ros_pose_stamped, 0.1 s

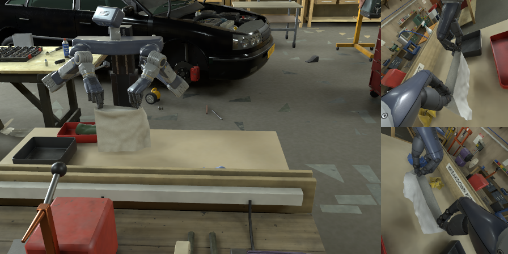R 594 34 1084, 0 -1 -100, 82 57 0, 0, tips 15 42 125, 26 46 124, 9 52 125, -10 43 56, -22 42 51. L 594 213 1086, 0 -1 -100, -64 77 0, 0, tips 17 -39 125, 23 -50 126, 6 -47 126, -10 -42 56, -22 -41 51. Base. Camera 2222 551 1744, -90 -5 -43, -5 100 -1
right_pose: {position: {x: 0.5935, y: 0.0337, z: 1.0835}, orientation: {x: 0.465, y: 0.885, z: -0.002, w: 0.002}}
right_gripper: {position: 0.0000}
right_thumb: {thumb_x: 0.0153, thumb_y: 0.0417, thumb_z: 0.1247}
right_index: {index_x: 0.0257, index_y: 0.0460, index_z: 0.1243}
right_middle: {middle_x: 0.0086, middle_y: 0.0519, middle_z: 0.1253}
right_ring: {ring_x: -0.0098, ring_y: 0.0426, ring_z: 0.0557}
right_little: {little_x: -0.0220, little_y: 0.0417, little_z: 0.0509}
left_pose: {position: {x: 0.5940, y: 0.2127, z: 1.0857}, orientation: {x: 0.338, y: -0.941, z: 0.003, w: 0.001}}
left_gripper: {position: 0.0000}
left_thumb: {thumb_x: 0.0174, thumb_y: -0.0386, thumb_z: 0.1245}
left_index: {index_x: 0.0226, index_y: -0.0499, index_z: 0.1256}
left_middle: {middle_x: 0.0061, middle_y: -0.0472, middle_z: 0.1258}
left_ring: {ring_x: -0.0100, ring_y: -0.0425, ring_z: 0.0562}
left_little: {little_x: -0.0217, little_y: -0.0415, little_z: 0.0513}
base: {forward: 0.0000, left: 0.0000, turn_left: 0.000}

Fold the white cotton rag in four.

right_pose: {position: {x: 0.5936, y: 0.0335, z: 1.0834}, orientation: {x: 0.465, y: 0.885, z: -0.002, w: 0.002}}
right_thumb: {thumb_x: 0.0188, thumb_y: 0.0708, thumb_z: 0.1104}
right_index: {index_x: 0.0193, index_y: 0.0354, index_z: 0.1191}
right_middle: {middle_x: 0.0046, middle_y: 0.0380, middle_z: 0.1174}
right_ring: {ring_x: -0.0099, ring_y: 0.0421, ring_z: 0.0559}
right_little: {little_x: -0.0216, little_y: 0.0417, little_z: 0.0509}
left_pose: {position: {x: 0.5940, y: 0.2127, z: 1.0856}, orientation: {x: 0.338, y: -0.941, z: 0.003, w: 0.001}}
left_thumb: {thumb_x: 0.0185, thumb_y: -0.0673, thumb_z: 0.1110}
left_index: {index_x: 0.0198, index_y: -0.0354, index_z: 0.1188}
left_middle: {middle_x: 0.0043, middle_y: -0.0330, middle_z: 0.1171}
left_ring: {ring_x: -0.0101, ring_y: -0.0427, ring_z: 0.0560}
left_little: {little_x: -0.0213, little_y: -0.0412, little_z: 0.0516}
